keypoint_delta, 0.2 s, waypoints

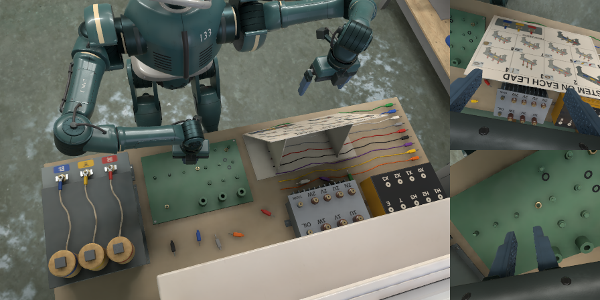R 9 1090 416, 0 100 1, 100 0 5, 23. L 366 806 543, 0 100 0, 97 0 25, 110. Base. Camera 1987, 11 92 38, 99 -11 0

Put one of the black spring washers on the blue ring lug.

R551519507500500500500500501 L500500500
